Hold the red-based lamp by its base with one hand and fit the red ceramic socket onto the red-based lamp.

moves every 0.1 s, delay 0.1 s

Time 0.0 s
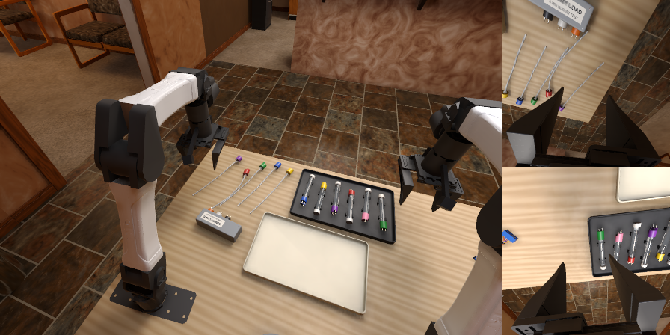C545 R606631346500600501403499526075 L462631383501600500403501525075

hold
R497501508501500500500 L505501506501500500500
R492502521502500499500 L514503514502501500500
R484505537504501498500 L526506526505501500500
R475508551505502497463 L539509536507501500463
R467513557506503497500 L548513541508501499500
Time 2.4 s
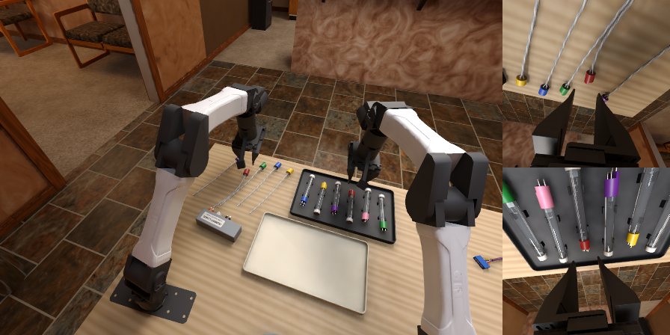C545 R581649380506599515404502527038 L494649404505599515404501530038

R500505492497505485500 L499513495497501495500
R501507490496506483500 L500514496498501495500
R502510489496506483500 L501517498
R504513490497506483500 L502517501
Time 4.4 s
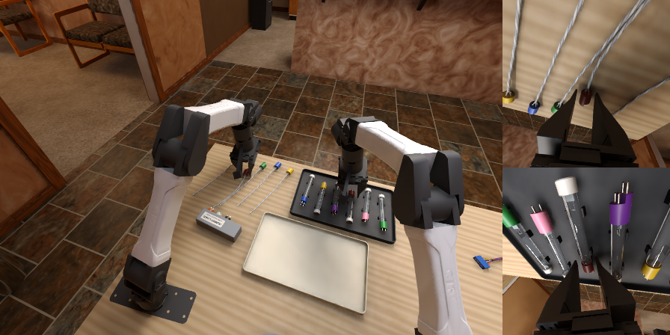C545 R580657376532594510409528531031 L493659402511599509405508530031

hold
hold
R502502505502499499469 L500501498499501500469
hold
hold
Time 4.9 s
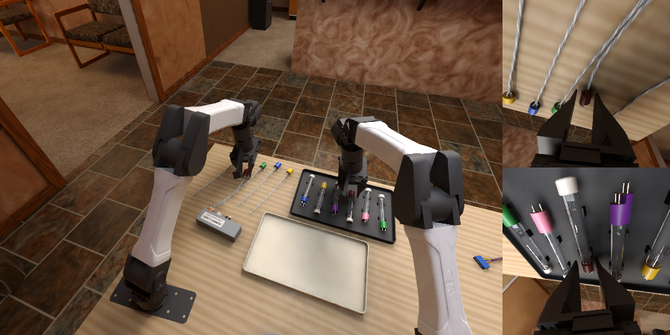C545 R580657376532594511409528531017 L493659402511599508405508530019

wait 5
R501499504
R501495505502499499500 L499499499
R501488505 L499496499
R501480505502499500500 L500492499
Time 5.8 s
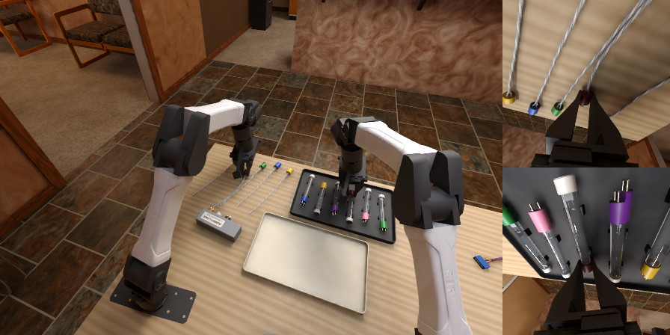C545 R580657377533594512409527531017 L493659402511599508405508530018

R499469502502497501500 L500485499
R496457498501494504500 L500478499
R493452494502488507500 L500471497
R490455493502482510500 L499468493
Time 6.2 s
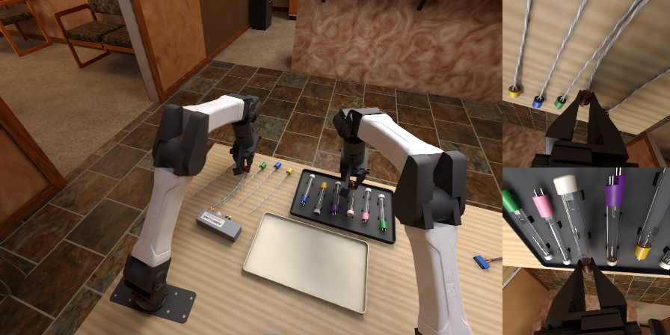C545 R579646380530594518408524530017 L494653403511599510405508530018

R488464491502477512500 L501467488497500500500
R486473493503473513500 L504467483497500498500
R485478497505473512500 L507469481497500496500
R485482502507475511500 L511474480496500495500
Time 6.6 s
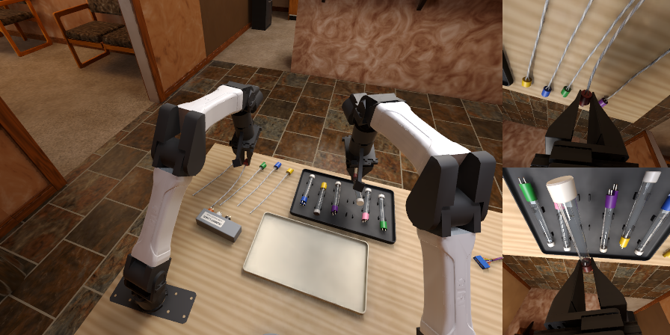C545 R577637376516596524402514512017 L495645401512599509405509531018

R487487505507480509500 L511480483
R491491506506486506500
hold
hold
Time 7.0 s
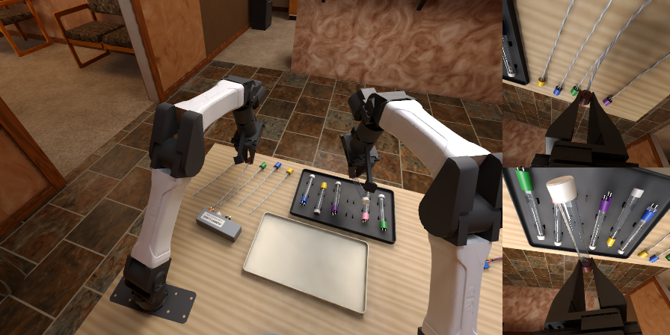C545 R574634376506595530400507498017 L497640398515599507406512531018

L501496497499499498500
R499498503
L502496498
R498496501502496501500 L502494496
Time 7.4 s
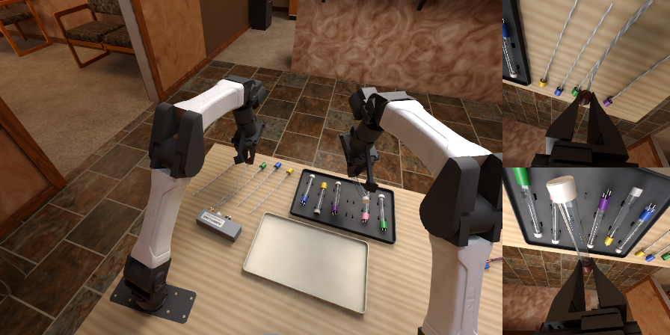C545 R574634377505595531400506496017 L497640397516599506406513531018

R496493499503492502500 L500488494
R493489496505486504500 L498480489501499498500
R490486493506480505500 L495472484502499498500
R487484493508475506500 L493466479502499498500
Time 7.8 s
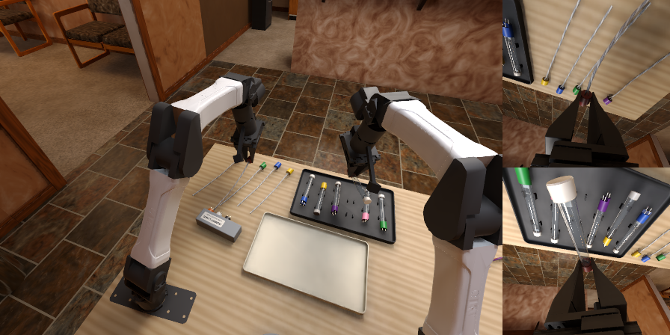C545 R573632375500594533401504489017 L496636396517598508406513531018

R485483493510471507500 L492464477502499498500
R485482494511470507500 L492464475502499498500
R484482495513469507500 L491466473502499498500
R484482495514469506500 L490467472502499498500
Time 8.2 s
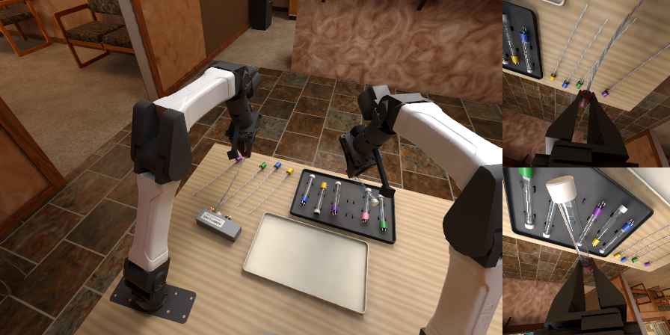C545 R569628371487592538406500466017 L494625390519597513406514531018

R484483495515469506500 L489468471502500498500
R484484494516470505500 L489470470501500498500
R483484494516470505500 L491472467501500497500
R483483494517470504500 L494475464500501496500
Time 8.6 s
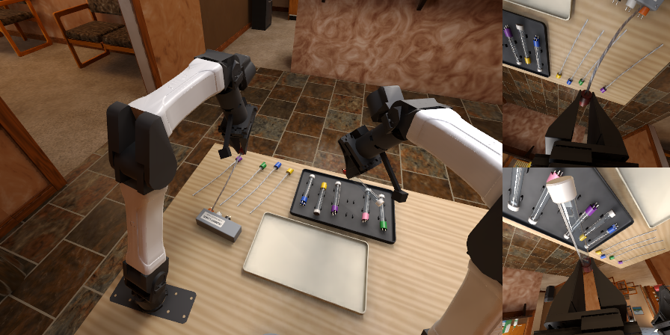C545 R566624367472586542418501443017 L491616382521596516407515532018

R483483494518470504500 L499477461499501494500
R483483493519471504500 L504479460497502492500
R483483493520471503500 L509482459495503491500
R483484493521472503500 L514485458494504490500
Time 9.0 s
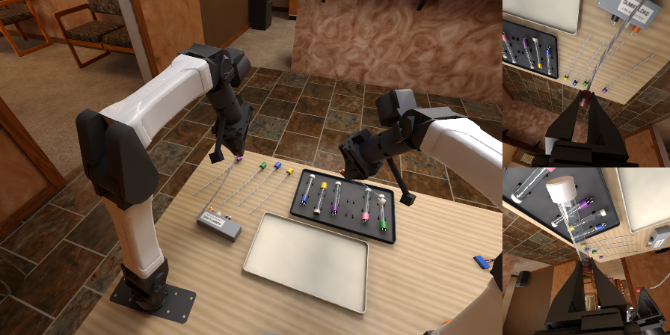C545 R562620363458579545434508425017 L490610371527595516408520535018

R483484493521472503500 L518487457492505488500
R483484492522473503500 L520489458491505488500
R482483491522473502500 L522490459490505487500
R482482490523474502500 L523492461489505487500
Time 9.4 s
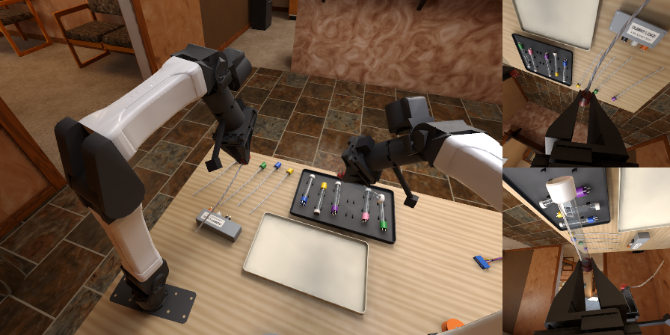C545 R558617359446570546453520414017 L495607360536593508413531538018

R482482489524474502500 L523492463489505487500
R482483488524475502500 L523492465489505487500
R481483488525475502500 L523491466489506487500
R481483487526475502500 L523490467489506487500
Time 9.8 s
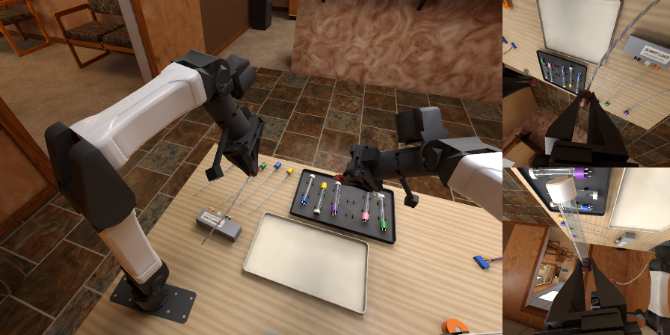C545 R554614353435561546471536411017 L500605350545589497419543540018

R481483487526476502500 L522490468489506487500
R481482486527476502500 L521489467489506487500
R481482485527477502500 L519489467489506487500
R481482484528477501500 L518488466488506487500
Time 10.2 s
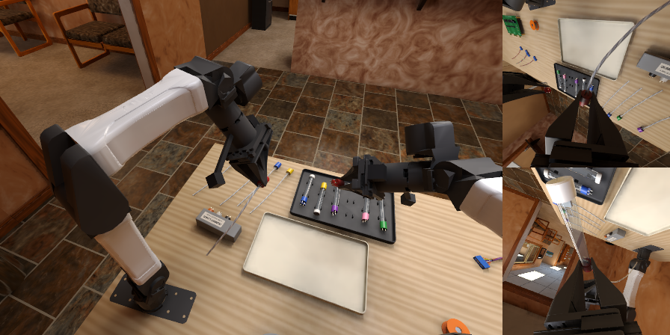C545 R550611348425551543488553416017 L505604340553583485426554540018

R481482483528478501500 L517487466488505488500
R481483482528478501500 L516486466488505488500
R482484480529479502500 L516486466488506488500
R482485479529479502500 L515486466487506489500
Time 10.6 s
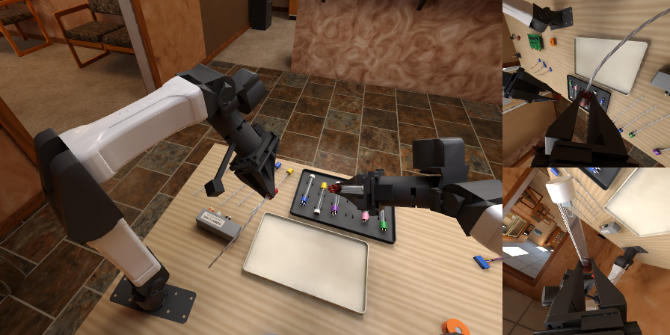C545 R546609342418541539502571429017 L508601331559576474434564539018

R481485477529479502500 L515486467487506489500
R480485477530479502500 L517488468487506490500
R477485475530480502500 L521492470488505491500
R472487478527483502500 L525497476491504492500
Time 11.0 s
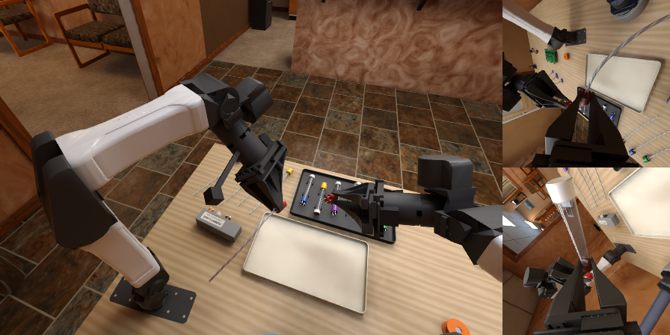C545 R541607334411532532512585448017 L512599321562568461441573535018

R466489485521488503500 L526501484
R467490494 L523502491
R478490502 L518501497498499496500
hold
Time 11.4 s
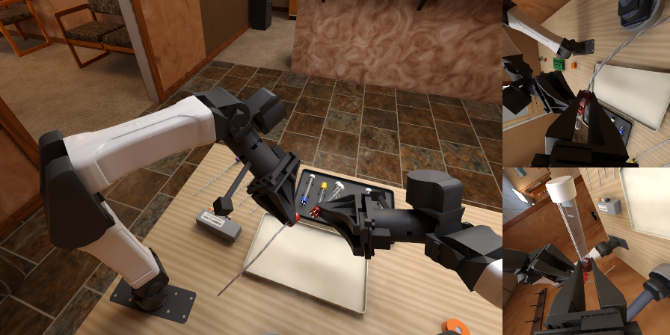C545 R531607329407526524516591463017 L517601316563564457445576533018

hold
R500495506503502501500
hold
hold
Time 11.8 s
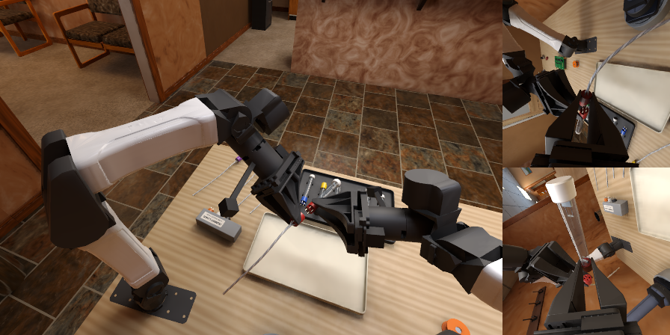C545 R531605330407525526515593466017 L519601317564564457445577533018

hold
R498496502 L504499504498498499500
R497494502502500502500 L506500508498496499500
R497491503502500503500 L508500510497495498500
R497489503503500503500 L509499510497495498500
R497490503503500503500 L508499508498496498500
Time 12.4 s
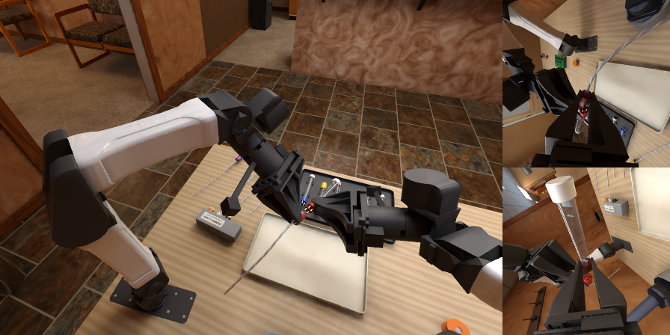C545 R530604330406524526514593466017 L519601319565563459444577530018

R497491502 L507498506498497498500
hold
L504498502
hold
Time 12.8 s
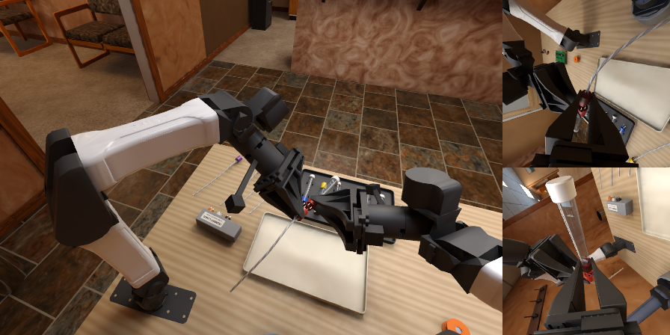C545 R530603331406522526513594467017 L521601321567563460444578528018

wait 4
R499495501503499501500 L503499502499499499500
R498494501506499500500 L505500503500499498500
R498493501507498500500 L506500504501499498500
R497493500507498499500 L507501505
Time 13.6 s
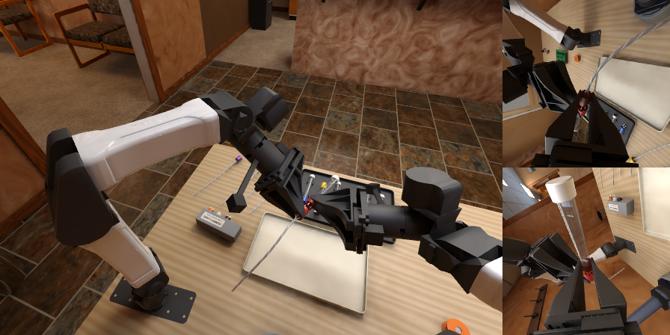C545 R529602331406522526513594469017 L521601321568562461444578528018

R498494500507498499500 L507501505502499498500
R497495499506498500500 L506501506
R497495498504497501500 L506501507503499498500
R496495496503496501500 L506502509504498498500
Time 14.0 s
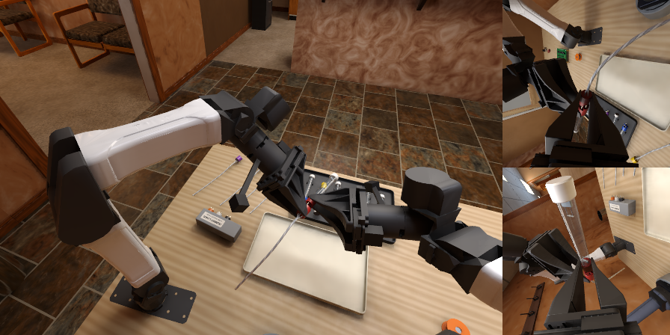C545 R529602330406521526514595472017 L523601322569562462445579529018

R496494495 L506502508
R496495496503496501500
hold
R497495496
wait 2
R497496495501496501500 L503500506
R497496494500496502500 L503500505502499498500
R496496492500495502500 L504500506503499498500
R495496489499494502500 L504500508504498498500
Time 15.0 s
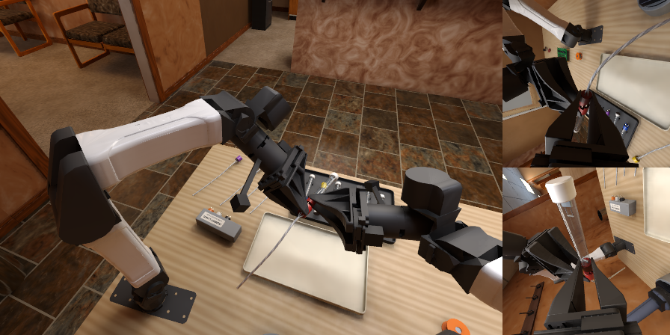C545 R529601330406521525514595473017 L523601323569561462446579529018

R494495488499493502500 L505501509
L505502510505498498500
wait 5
R496496492500495502500 L504501507504498499500
R497496493500496502500 L503500505503499498500
R496496492500495502500 L504500507
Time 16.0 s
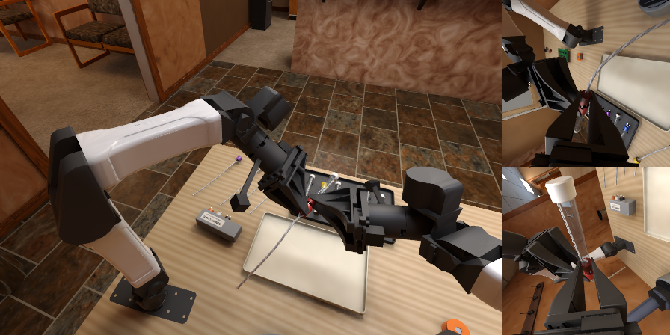C545 R529601330406521525514595472017 L523601322570561462447579529018

R495495489500494502500 L504500509504498498500
R494496489499493502500 L505501511505498498500
R494495488 L506501511
L506501511506498498500
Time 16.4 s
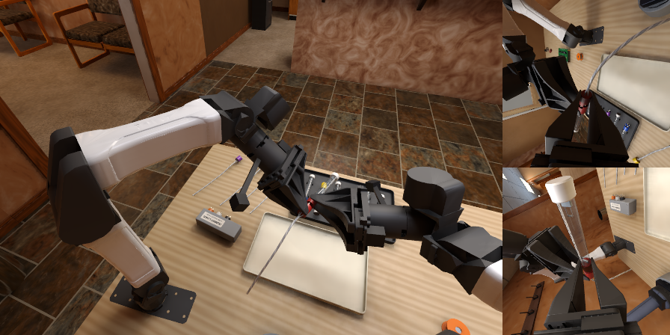C545 R529601330405521525514595472017 L523601323570560462447580529018

hold
hold
R494497489499493503500
hold
